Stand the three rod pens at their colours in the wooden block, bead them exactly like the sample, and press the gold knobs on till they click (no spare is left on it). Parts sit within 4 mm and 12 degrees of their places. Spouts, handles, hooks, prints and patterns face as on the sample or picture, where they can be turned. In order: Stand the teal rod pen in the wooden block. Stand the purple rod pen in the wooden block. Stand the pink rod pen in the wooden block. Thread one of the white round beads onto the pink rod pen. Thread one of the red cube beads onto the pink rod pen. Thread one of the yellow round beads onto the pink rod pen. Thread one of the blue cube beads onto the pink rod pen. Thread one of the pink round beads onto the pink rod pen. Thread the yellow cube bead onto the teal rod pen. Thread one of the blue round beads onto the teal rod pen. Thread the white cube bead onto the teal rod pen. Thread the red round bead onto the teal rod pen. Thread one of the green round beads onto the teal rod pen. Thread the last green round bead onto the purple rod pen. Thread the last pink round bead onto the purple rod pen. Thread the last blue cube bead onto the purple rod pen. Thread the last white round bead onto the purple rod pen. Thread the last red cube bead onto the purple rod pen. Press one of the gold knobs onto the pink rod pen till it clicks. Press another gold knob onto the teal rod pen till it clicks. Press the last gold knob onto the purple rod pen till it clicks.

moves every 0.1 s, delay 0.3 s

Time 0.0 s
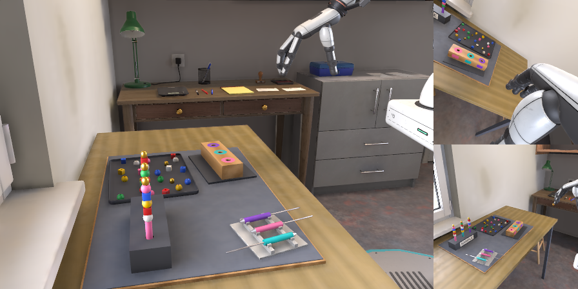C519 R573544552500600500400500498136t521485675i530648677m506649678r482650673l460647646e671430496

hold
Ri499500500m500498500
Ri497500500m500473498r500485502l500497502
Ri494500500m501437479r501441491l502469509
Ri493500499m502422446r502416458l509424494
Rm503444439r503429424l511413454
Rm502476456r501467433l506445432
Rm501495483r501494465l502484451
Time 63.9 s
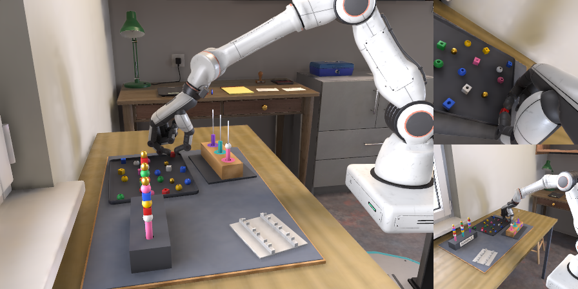C519 R466601517509600500400509500000t525551654i526581656m509562600r486558589l470556580e587494509

R526457483499493500500m500500496r499501496l500501497
R527456482500493500500m500500496r499501497l500501497
R529460481500494500500
R533463478499493500500m500501497r500502498l500501498
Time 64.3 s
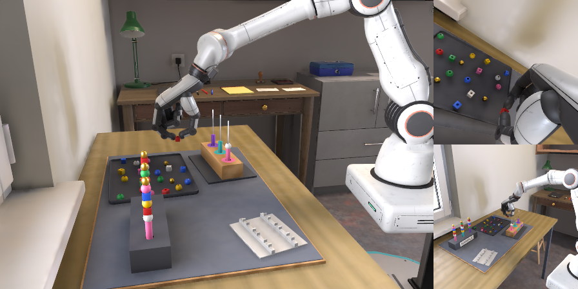C519 R471587513507600501400507495000t525551654i526581657m509562594r486558584l470558576e597489507

R537469475499493500500
R539477473499493500500
R539485473499493499500
R537492475499494499500
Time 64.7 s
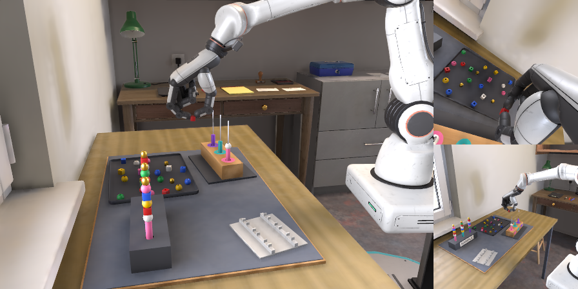C519 R484569504505600501401505485000t525551654i526581657m509563590r486559580l469559573e613483504

R531496479500495499500
R521499486500496499500
R512500492499498499500
hold
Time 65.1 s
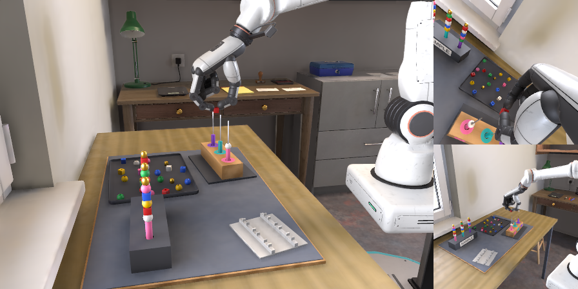C519 R500562493504600501403504475000t525551654i526581657m509563589r486561580l469560572e631480502

hold
hold
hold
hold
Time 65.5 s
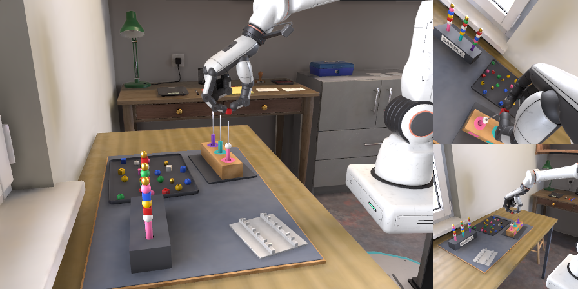C519 R506562488503600502404504472000t525551654i526581657m509563589r486561580l469560572e636480501

R501504498
R502508497
R502508498
R501506499
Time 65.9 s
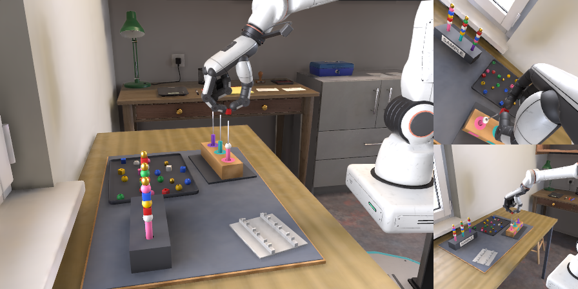C519 R506562488504600501404504472000t525551654i526581657m509563589r486561580l469560572e636480501

R500506500
R500507500
R501509500
R501513500
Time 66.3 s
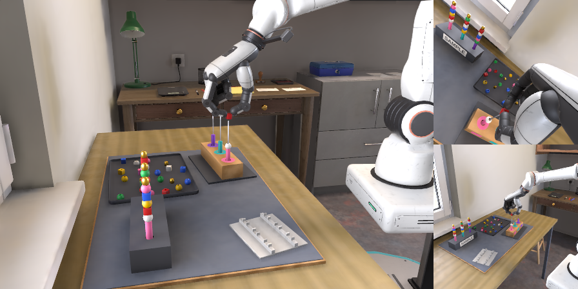C519 R507565487504600501404504472000t525551654i526581657m509563589r486561580l469560572e636480501

R501519501
R500523501
R500521500
R500514500
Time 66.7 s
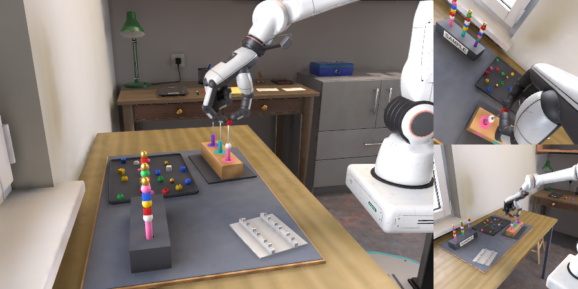C519 R507570487504600501404504472000t525551654i526581657m509563589r486561580l469560572e635480501

R501507501
hold
hold
R501499500
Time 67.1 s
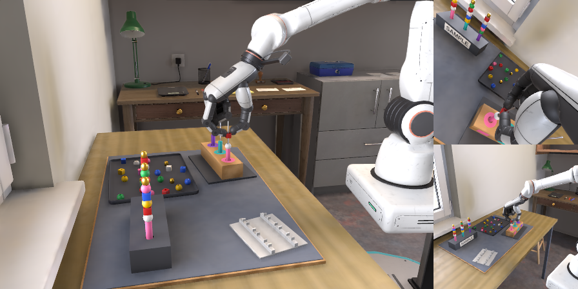C519 R507578487504600501404505472000t525551654i526581657m509563589r486561580l469560572e632480501

Rt501505498i501495498
Rt500502499i500498499
R500500500t500499500i500501500
Rt500498500i500502500
Rt500497500i500502500
